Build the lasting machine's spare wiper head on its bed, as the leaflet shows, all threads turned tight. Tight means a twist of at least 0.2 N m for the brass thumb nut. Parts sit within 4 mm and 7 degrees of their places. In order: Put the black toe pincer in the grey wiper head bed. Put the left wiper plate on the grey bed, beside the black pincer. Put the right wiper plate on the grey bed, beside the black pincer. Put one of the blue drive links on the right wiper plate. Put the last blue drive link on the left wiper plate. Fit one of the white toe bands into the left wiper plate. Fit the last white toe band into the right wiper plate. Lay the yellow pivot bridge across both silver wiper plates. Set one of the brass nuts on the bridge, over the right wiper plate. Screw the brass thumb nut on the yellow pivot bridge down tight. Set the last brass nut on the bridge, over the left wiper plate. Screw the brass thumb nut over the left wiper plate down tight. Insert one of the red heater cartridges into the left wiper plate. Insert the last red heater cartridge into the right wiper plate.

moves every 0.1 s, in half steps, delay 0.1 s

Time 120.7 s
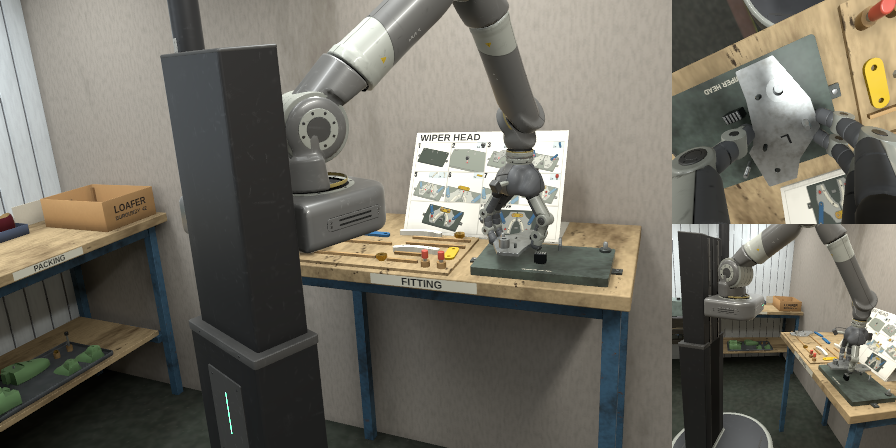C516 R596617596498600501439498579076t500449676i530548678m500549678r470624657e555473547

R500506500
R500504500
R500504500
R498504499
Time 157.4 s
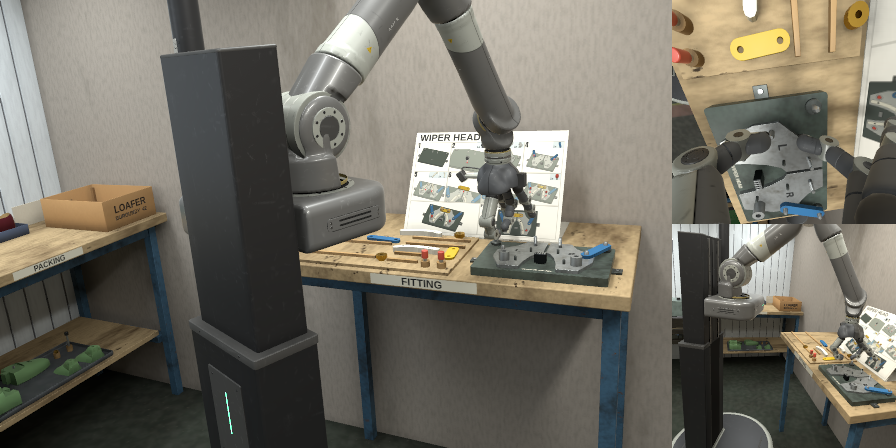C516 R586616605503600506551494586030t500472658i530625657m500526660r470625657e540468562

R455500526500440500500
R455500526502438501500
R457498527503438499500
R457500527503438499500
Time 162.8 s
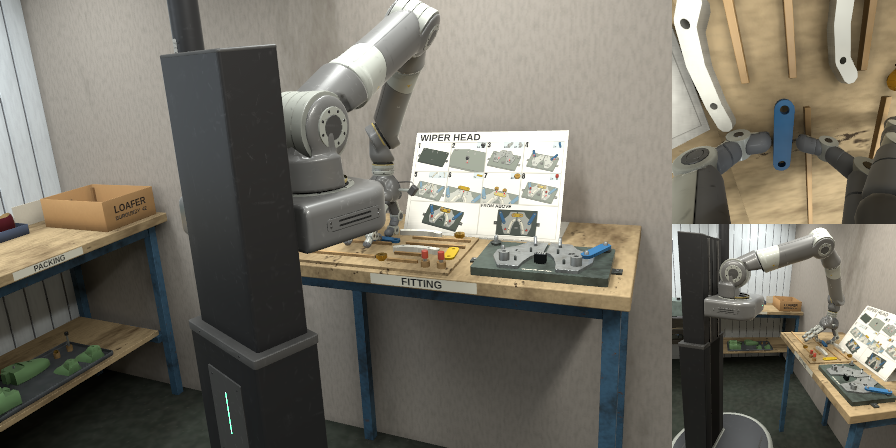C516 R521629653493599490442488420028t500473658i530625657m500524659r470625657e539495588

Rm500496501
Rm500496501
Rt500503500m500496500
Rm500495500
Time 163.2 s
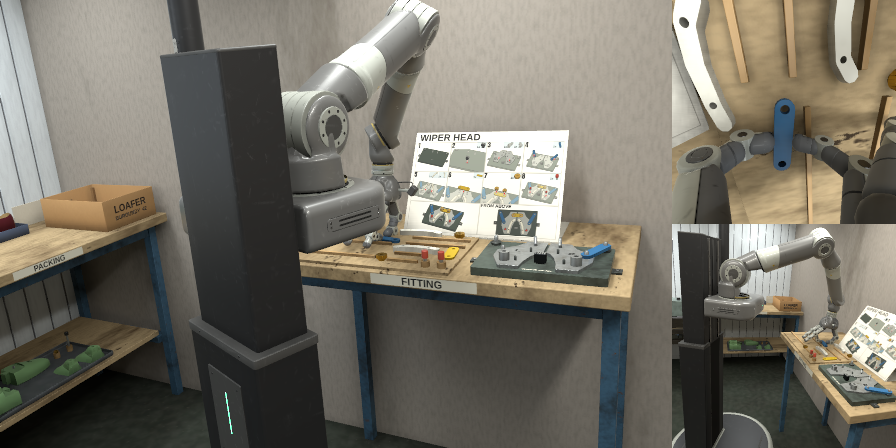C516 R521630653493599490442488420018t500477658i530625657m500519660r470625657e539495588

Rt500500499m500498499
Rt500501499i500497503m500496498r500496503
R501502498t500502499i500495504m500495498r500494505
R502494501r500494505
R500482500r500495504
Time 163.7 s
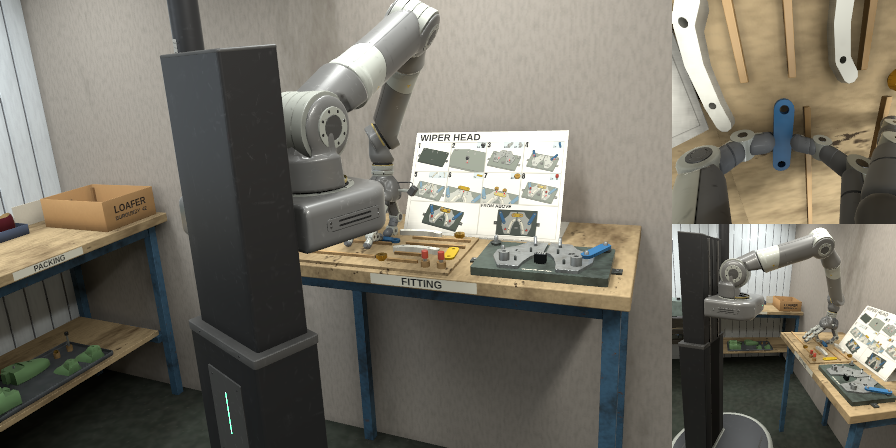C516 R521629653493599490442488420017t500477657i530620661m500517659r470620661e539494587

R500468500t500503499i500496503
R505454496500502500500t500504499i500495504m500495498r500497503
R521444485500510500500t500505498i500494504m500494497r500496503
R542442472503518499500t500505498i500495504m500493497
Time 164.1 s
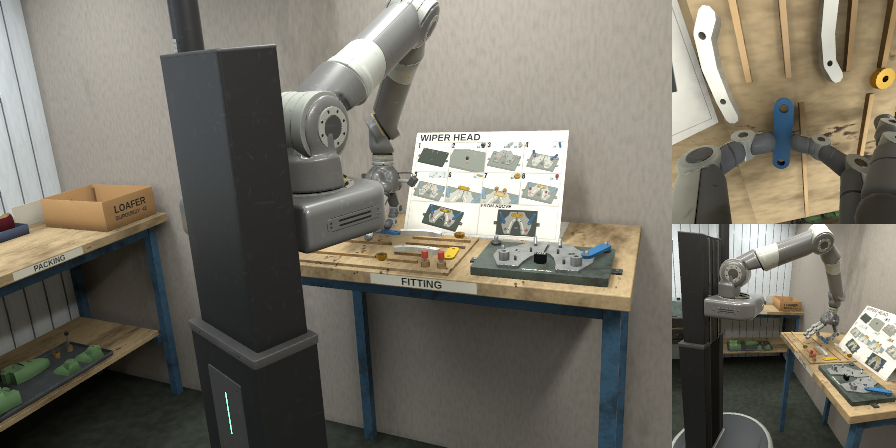C516 R522620652493599491439489421016t500477658i530615664m500517660r470616664e539488583

R564454456503528499500t500506497i500496503m500492496r500499501
R579472444501536498500i500496503m500491496r500497502
R587486442501540498500t500507497i500496502m500490496
R587494442501540498500i500496502m500489495r500499501
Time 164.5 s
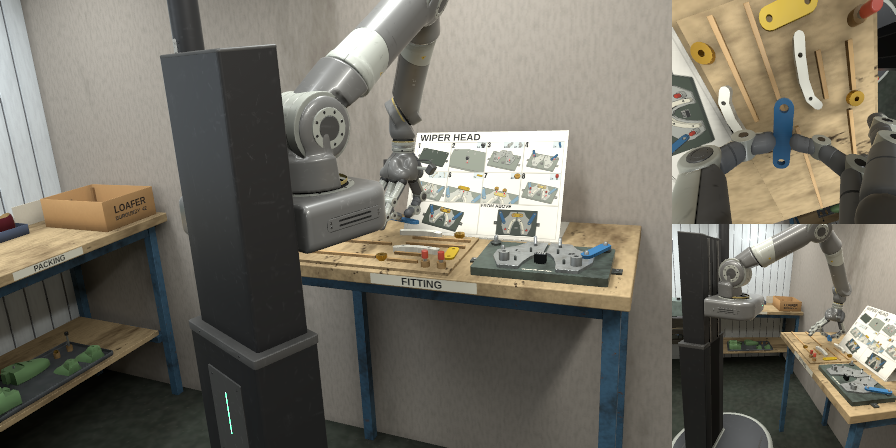C516 R536613642493600494424491436016t500478658i530611667m500517660r470613667e543480574

R586498439499538497500t500508496i500497502m500488494r500498501
R586498439500538496500t500509496i500497502m500487493
R588500440502540497500i500497502m500486493r500499500
R588500440502540497500t500510495i500497502m500485492r500496502
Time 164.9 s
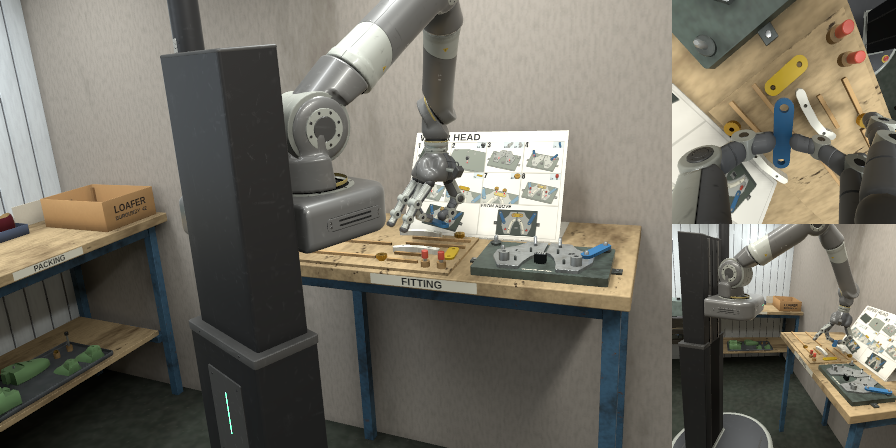C516 R558613628494600498406494466016t500478658i530606670m500517661r470609669e549475559

R586500439499538497500i500497502r500494503
R585498441499538497500t500511494i500496502m500484491r500493504
R584498442500536496500i500496502m500483491r500494503
R579500446500530496500
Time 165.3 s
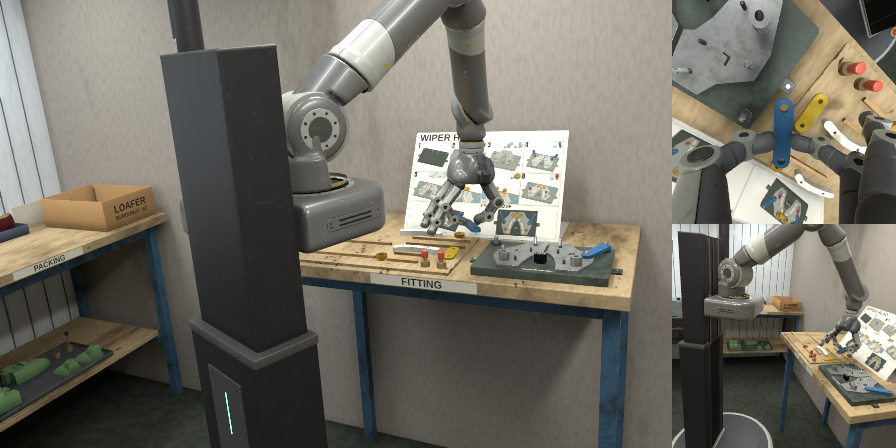C516 R578613615496600500400496495016t500478659i530602673m500517661r470603672e553473551

R564508456499520497500t500512493i500497502m500482489r500496502
R547516468498510499500t500513493i500496502m500481489r500496502
R525520483
R506520494t500513492i500496502m500480488r500496502
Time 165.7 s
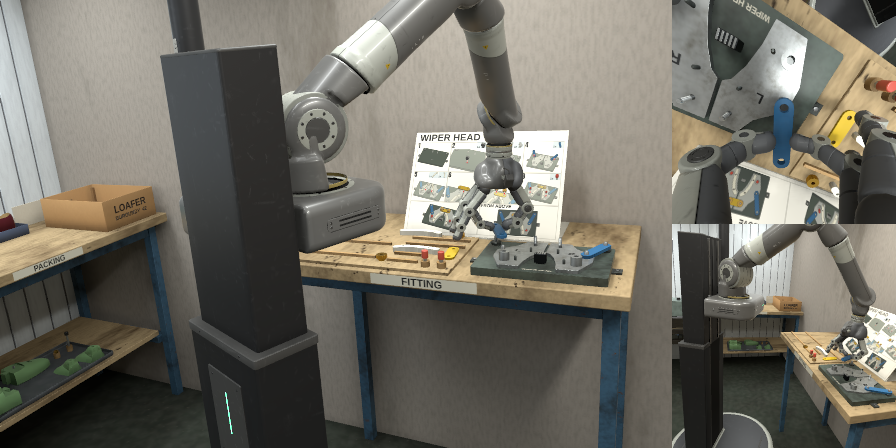C516 R589616607497600500400497505015t500478659i530598675m500517661r470598674e557476547

R499512502
hold
hold
hold
hold
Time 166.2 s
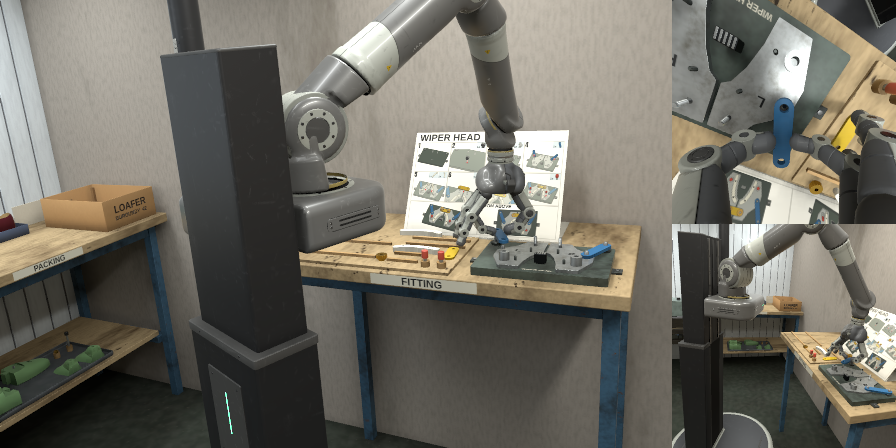C516 R588618607497600500400497505015t500478659i530596676m500517661r470596675e557477548

Ri500499500r500498501
R497500501
hold
hold
R500498500
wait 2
R502502501
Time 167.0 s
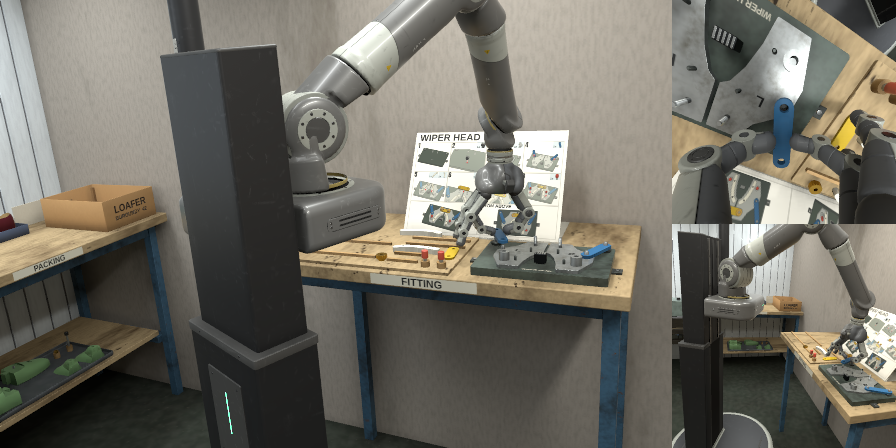C516 R588618607497600500400497505015t500478659i530595676m500517661r470594676e557477548

R501504503501500498500
R499506502
R500508500
R501508498
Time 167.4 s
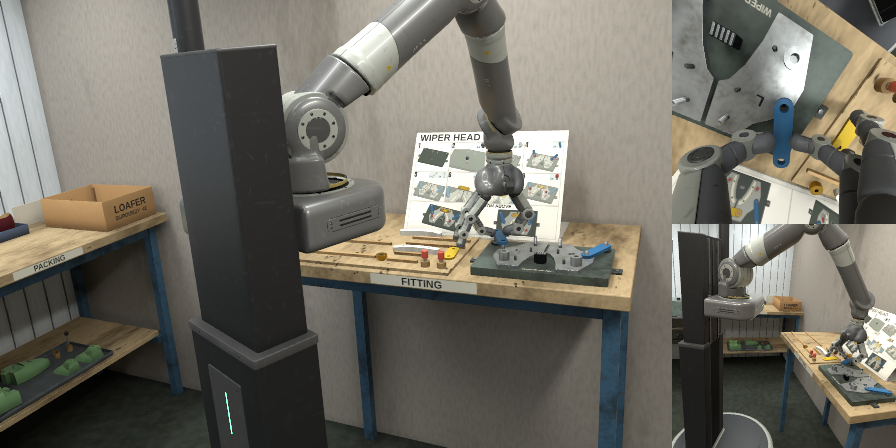C516 R588619608498600500400498504015t500478659i530595676m500517661r470594676e558478549

R501508498
R500508500
R500508500
R500508500
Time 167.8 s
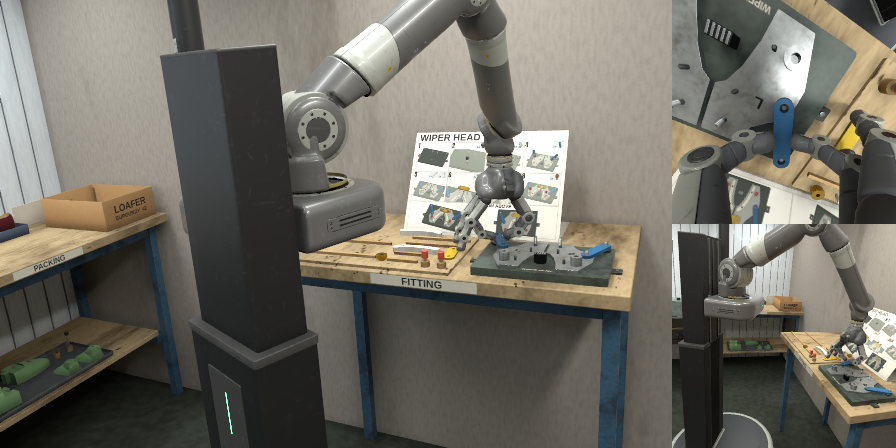C516 R588621608498600500400498505015t500478659i530595676m500517661r470594676e558479549

R500508500
R500508500
R500508500
hold
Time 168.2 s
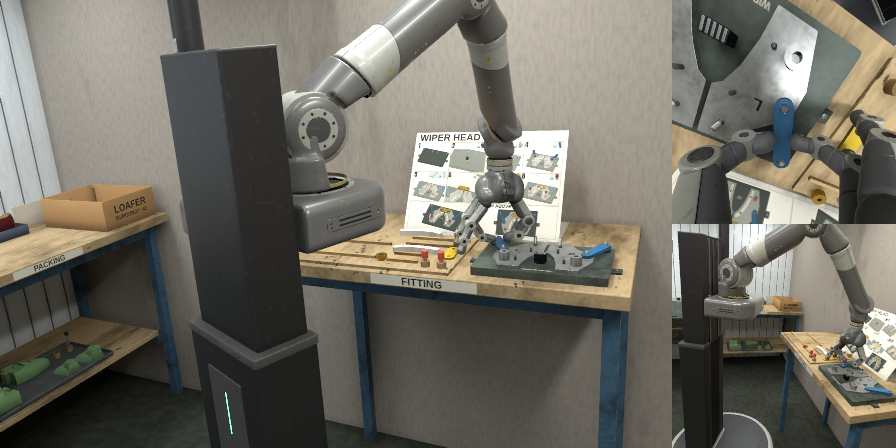C516 R588623608498600500400498505015t500478659i530595676m500517661r470594676e559480550

hold
hold
Rt500507497m500489495
Rt500501500m500499500
Rt500498500m500501500
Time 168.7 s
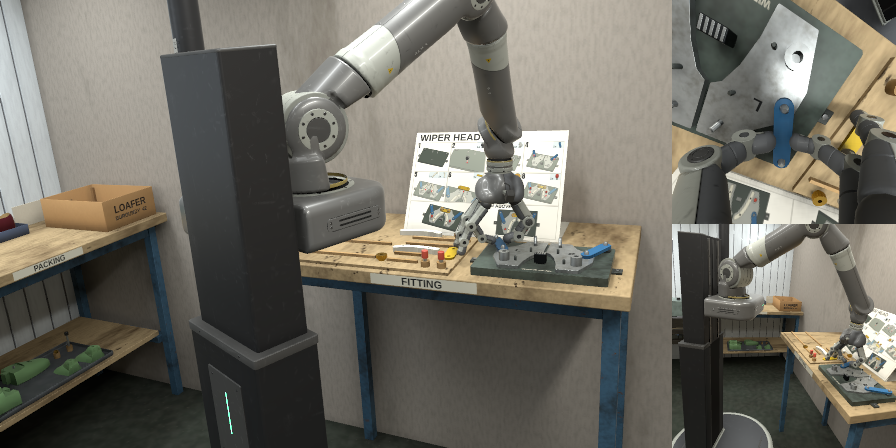C516 R588623608498600500400498504016t500478659i530595676m500517661r470594676e559480550

Rt500497500m500503500
Rt500495500m500505500
R500498500t500494499i500512494m500508499r500513494
R500488500t500496499i500520489r500520489
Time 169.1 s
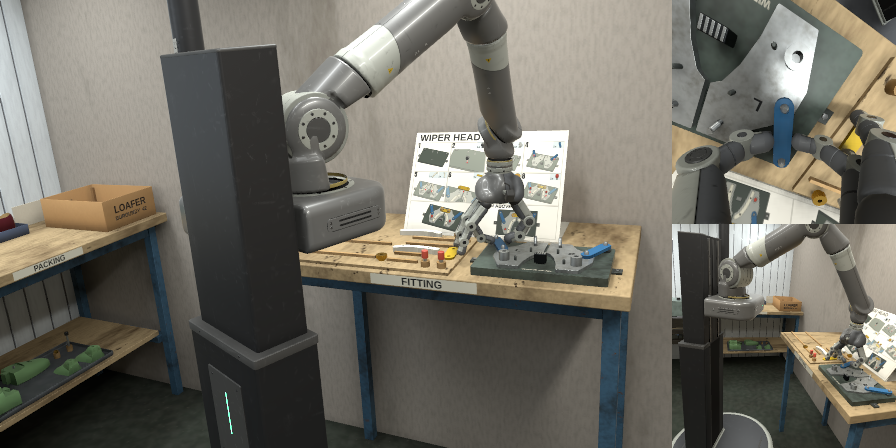C516 R588623608498600500400498504024t500474659i530597675m500522661r470597675e559480550

R498476503i500520488r500519489
R487468520498502499500i500516489r500514490
R474468540498506499500i500511491r500512491
R458482566499514502500i500508493r500509493
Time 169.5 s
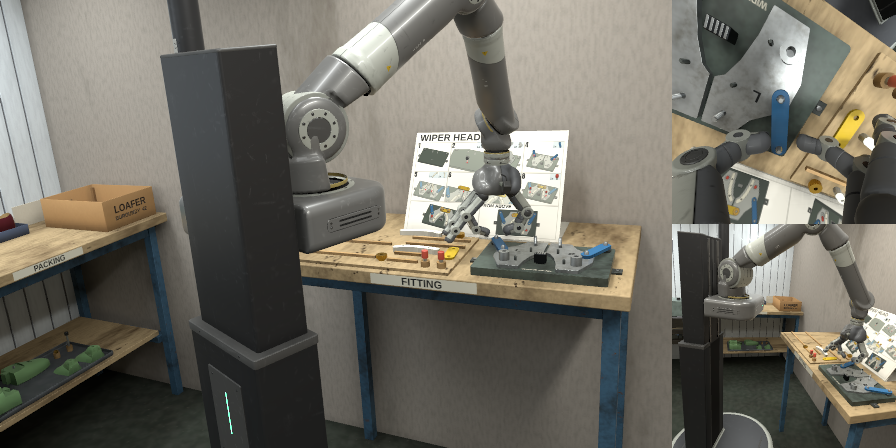C516 R585617612498600500400498507030t500472658i530619661m500526660r470619662e556477552

R447494583501520503500
R442500591500522500500t500501500i500503498r500502498
R441500593500524500500
R440500594502524501500r500503498
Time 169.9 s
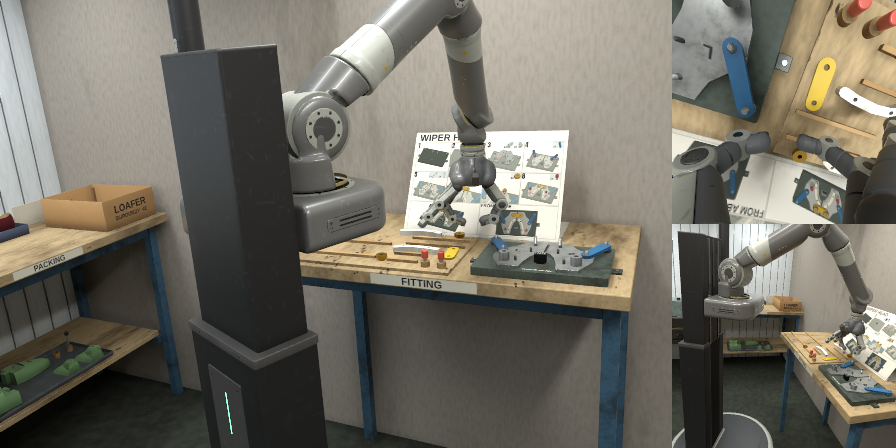C516 R573616632497600500403497524030t500472658i530625656m500526660r470622660e550479565

R440500594502524501500
R441500593502524501500r500502498
R443502589502522501500
R452512576502516501500
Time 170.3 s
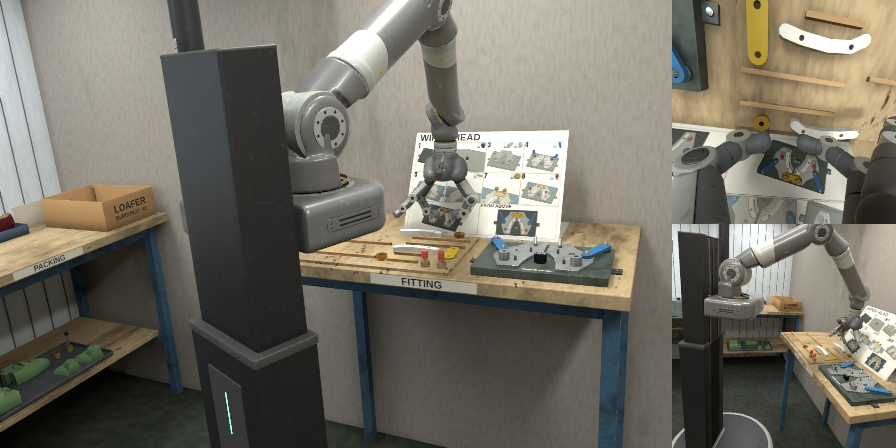C516 R561616650497600501408497539030t500472658i530625657m500526660r470625657e544483575

R462522559502510501500
R478530534502506501500
R492528512
R500516500
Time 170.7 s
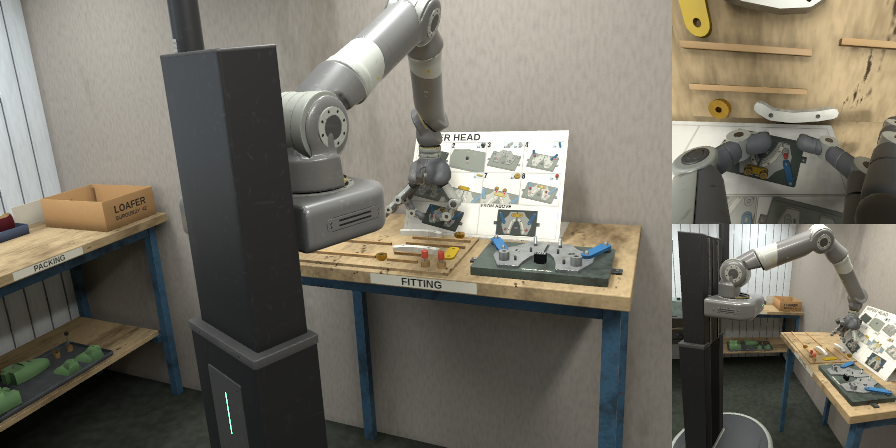C516 R554622661496600501411496546030t500472658i530625657m500526660r470625657e540491585

hold
hold
hold
hold
R501506498t500504500m500496500
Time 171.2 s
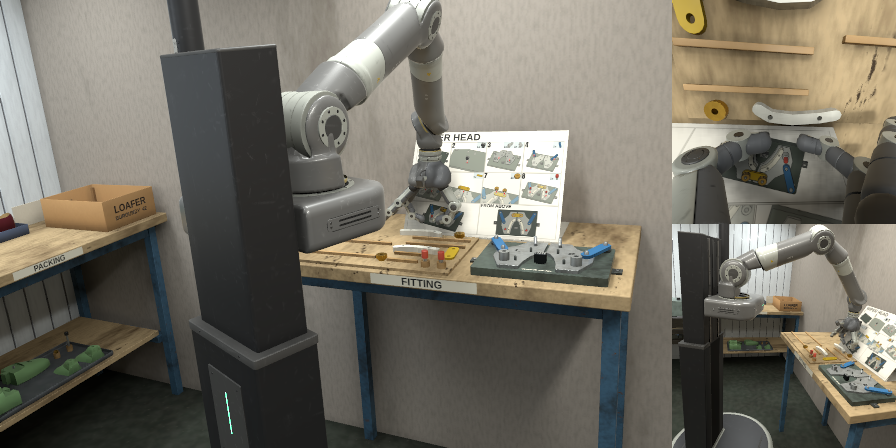C516 R554623661496600502411496546030t500472658i530625657m500526660r470625657e540491585

R501512498t500502499m500496498r500499501
R501516498499500497500t500508497i500497503m500487494r500495505
R500516500t500501500i500499500m500497499r500499500
R500516500500500500500t500506498i500498502m500490497r500497502
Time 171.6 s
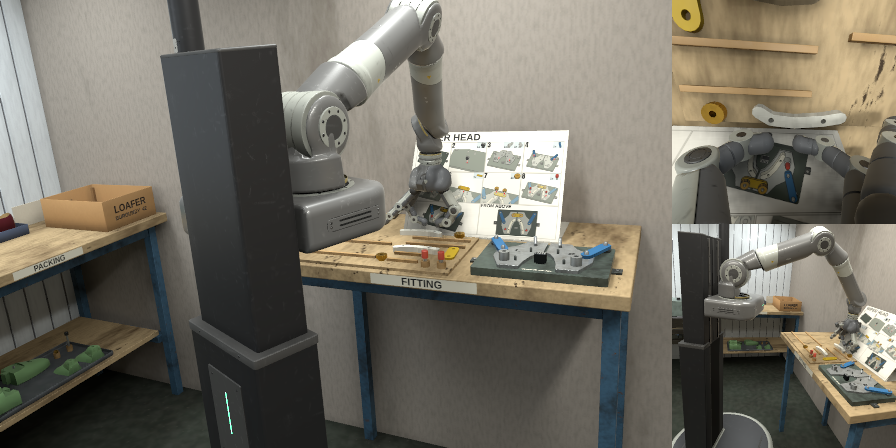C516 R554626661497600502411497546016t500477656i530622659m500517657r470621660e540493586

R503512499t500499502i500502498m500504504r500503497
Rr500501499
Rm500506503r500501500
R498500496i500503497
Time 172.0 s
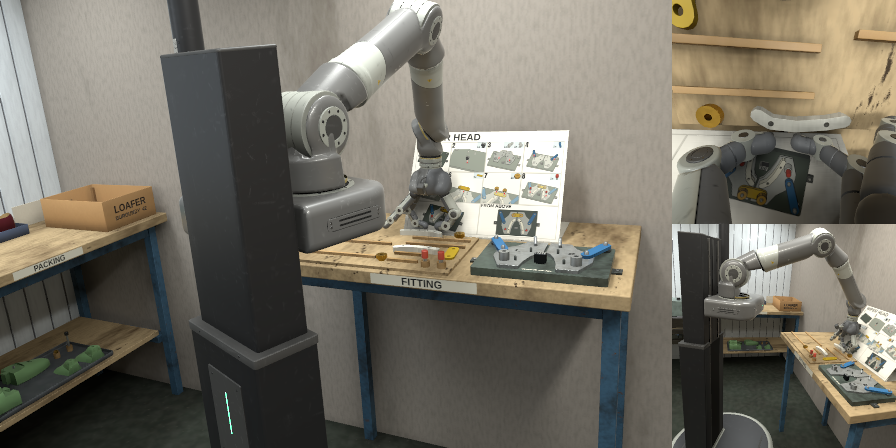C516 R555628660497600502411496546019t500477658i530622660m500520660r470624658e541494586

R495502492r500501499
R495502490r500502498
R495500490r500499501
R495498490r500504497
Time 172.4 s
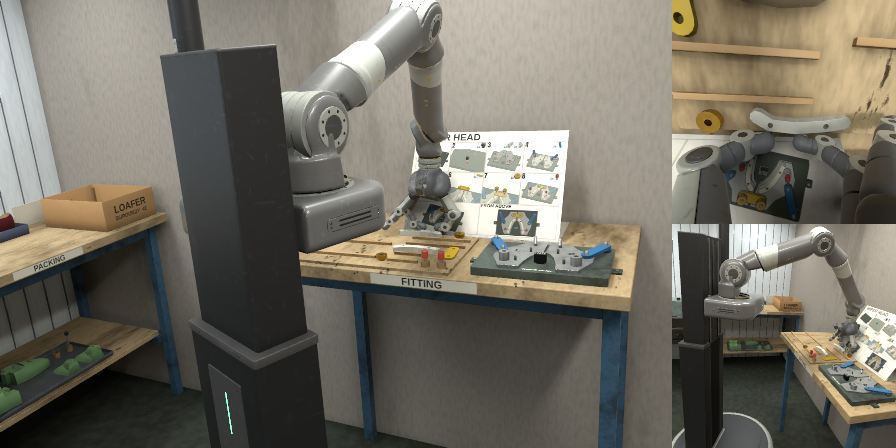C516 R554628659497600502411496546021t500477658i530622660m500521660r470623659e540493585

R494500491r500502498
R496500495
R498498499
R502492501r500502498
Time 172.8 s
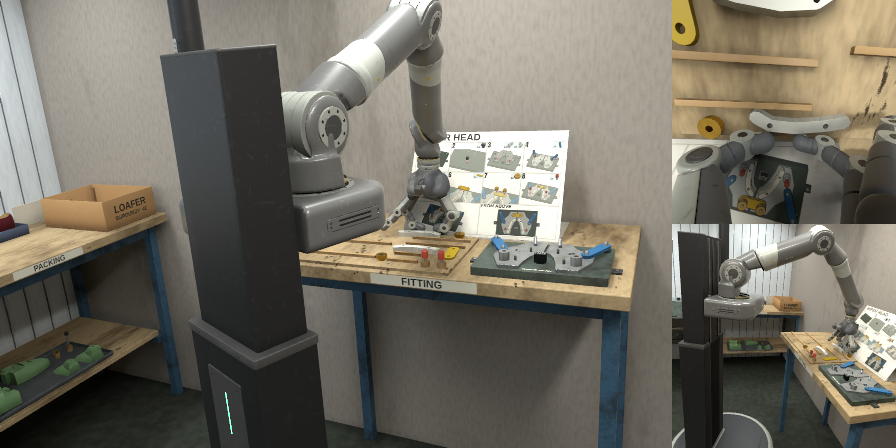C516 R553628657497600502411496546021t500476658i530622659m500521660r470623659e540492585

R502486501
R499478502
R498474499500496500500
R501476498500482500500
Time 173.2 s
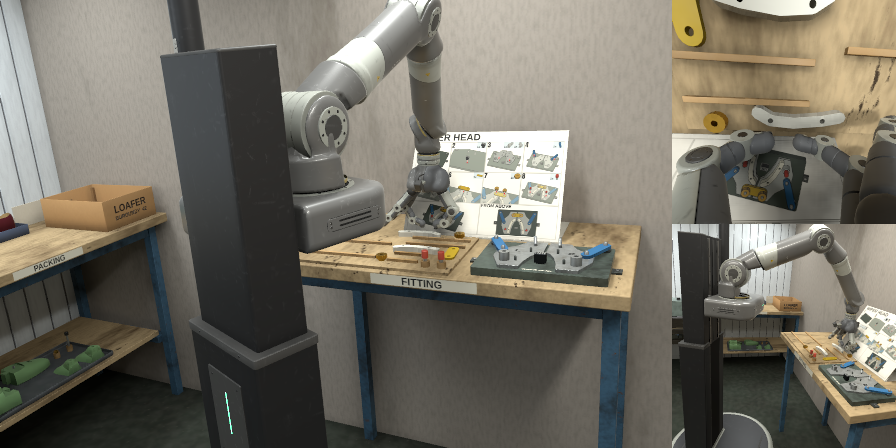C516 R553623658497600502411496545021t500476658i530622659m500521660r470623659e540489584

R503480495498468499500
R505486489499456497500
R504488486499446497500
R506490483499442497500
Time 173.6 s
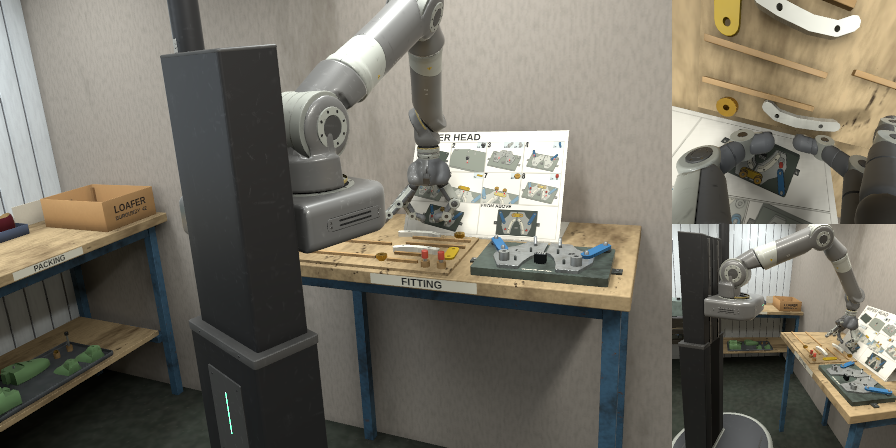C516 R554620656498600501401498513021t500476658i530622659m500521660r470623659e541487581

R507494481499440497500
R507500478499442497500
R506502480501444498500
R505506482500452500500
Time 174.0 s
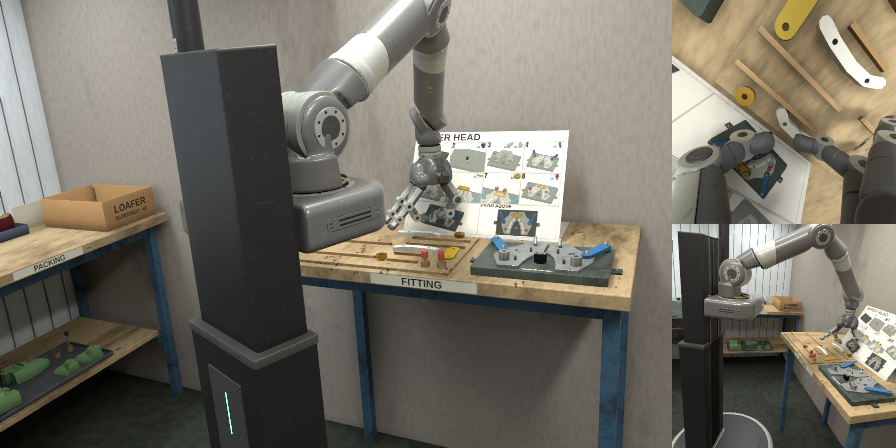C516 R555619651500600500405500469021t500476658i530622659m500521660r470623659e545486577

R504508486500460500500
R504514490500474500500
R502516494500488500500
R501510498
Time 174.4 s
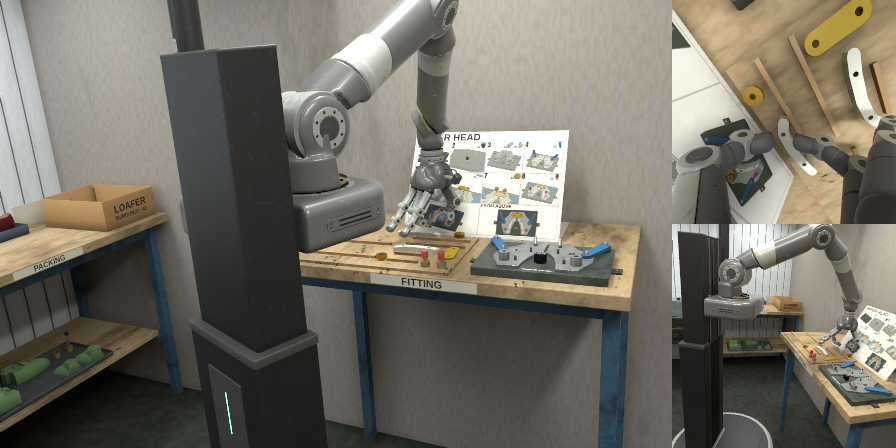C516 R556622649500600500414500449021t500476658i530622659m500521660r470623659e547487575

R500504500
R500500500501500498500
hold
R500500500500500500500
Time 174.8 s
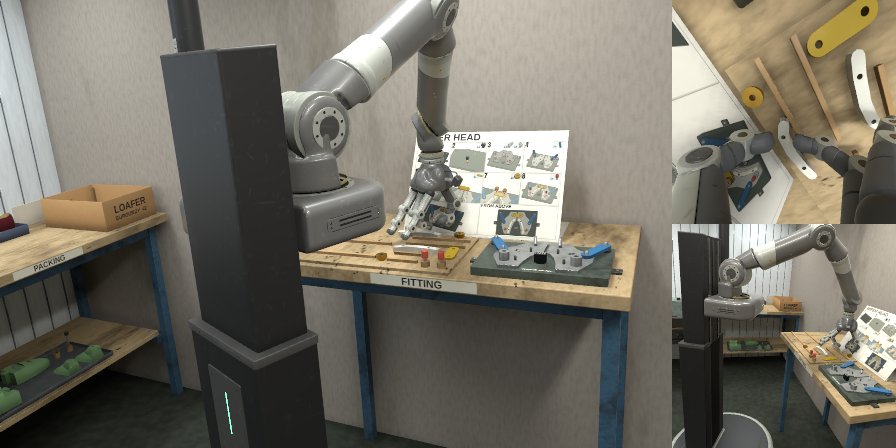C516 R556623649500600501414501449021t500476658i530622659m500521660r470623659e547487576

R500500500
hold
R498504499
R498512499
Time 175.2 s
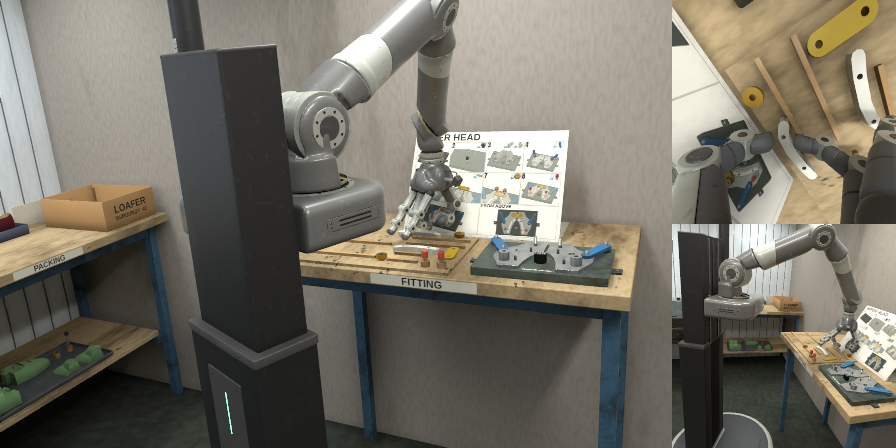C516 R556623649500600501414500449021t500476658i530622659m500521660r470623659e547487576

R498516499499498502500
R501516498
R501514498
R500510500
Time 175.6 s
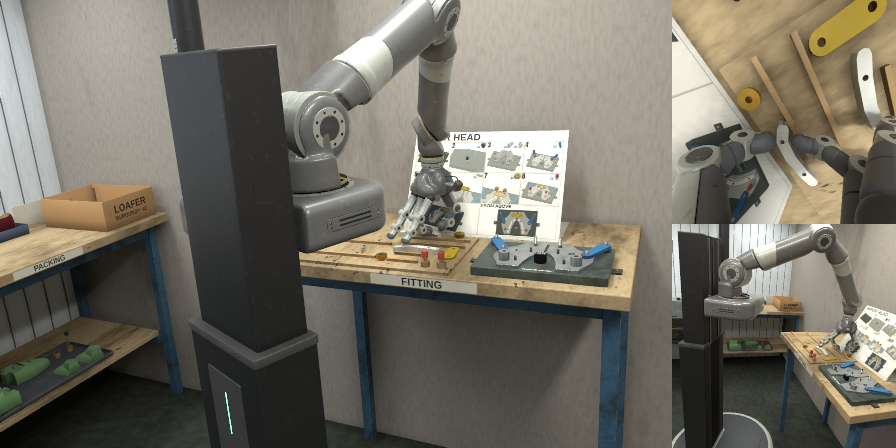C516 R556626649499600500415500448021t500476658i530622659m500521660r470623659e548490577

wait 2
Ri500503497
Ri500504496
Rt500505500i500503498m500496500r500502498
Rm500495500
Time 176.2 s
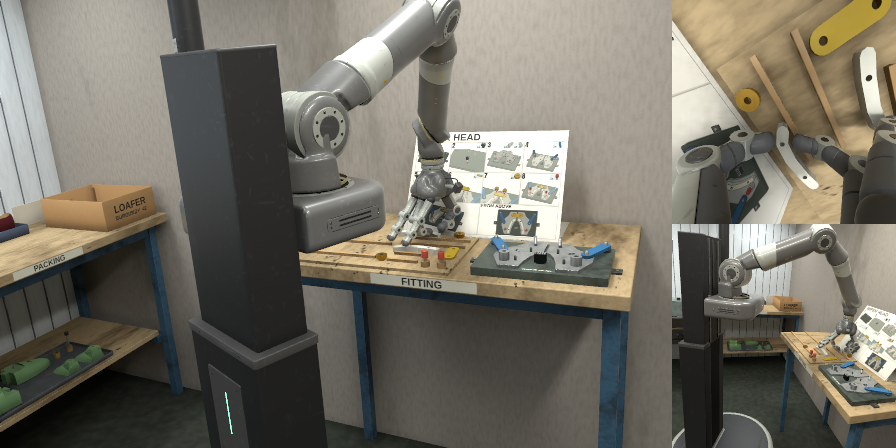C516 R556627649499600500415500448020t500477658i530623659m500520660r470622659e548490577

Rt500505500m500495500
Rt500504500m500495500
Rt500503500m500495500
Rt500504500m500495500
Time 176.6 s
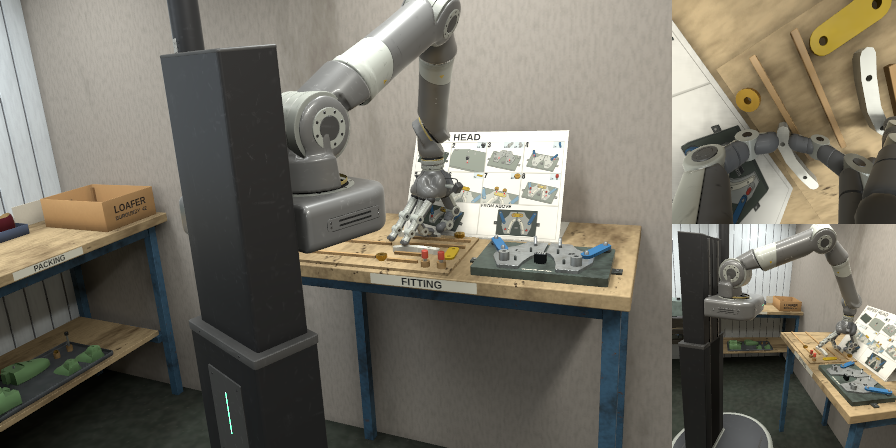C516 R556627649500600500415500448009t500482658i530624657m500514660r470622660e548490577

Rt500499499m500499499
Rt500503497i500497503m500493496r500501499
Rt500507495i500493506m500488492r500498502
Rt500510494i500493506m500484490r500494505
Ri500492506r500492506
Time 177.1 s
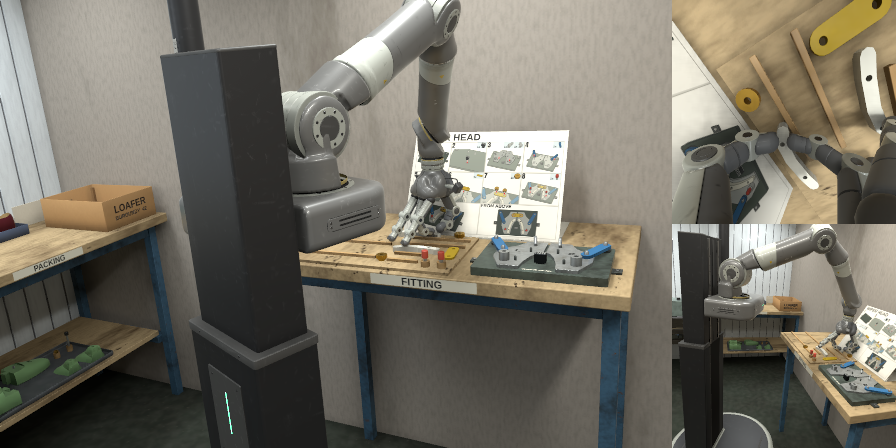C516 R556627649499600500415500448008t500482658i530621660m500514660r470620661e548490577

Rt500511494i500492506m500483490r500491507
Ri500492506r500493505
Ri500492506r500494504
hold
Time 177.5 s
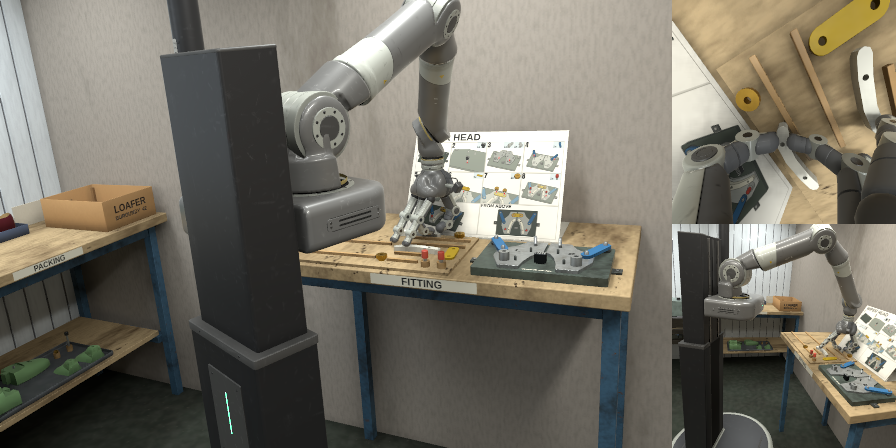C516 R556627649499600499415499448008t500482658i530618663m500513660r470610669e548491577

Ri500492506r500496502
Rr500496502
Rr500495503
Ri500492506r500495503
R501494498
